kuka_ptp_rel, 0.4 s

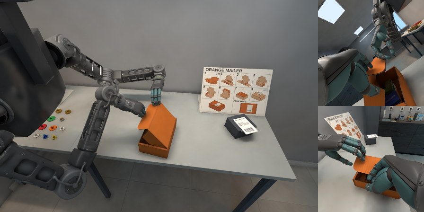R joints 21 1 -62 115 -10 -93 90, 391 145 1030, 7 50 -87, 95 -29 -9, 10, tips 15 34 125, 21 60 125, 4 60 125, -12 59 121. L joints 18 32 -8 85 109 -93 -87, 481 206 1029, 2 -63 -77, 14 77 -63, 59, tips 15 -10 124, 21 -84 126, 4 -84 125, -12 -84 121. Torso joints 463. Base. Camera 511 -482 1607, -1 75 -66, 100 0 -2

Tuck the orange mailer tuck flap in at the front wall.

R: PTP_REL {A1 -0.17, A2 3.67, A3 -7.52, A4 -2.35, A5 -13.58, A6 6.56, A7 3.98}
R: GRIP(10.4)
L: PTP_REL {A1 -0.91, A2 0.81, A3 -0.13, A4 1.16, A5 -0.63, A6 -0.09, A7 0.59}
L: GRIP(57.5)
L: SET_ring({ring_x -0.1, ring_y -1.2, ring_z 0.0})
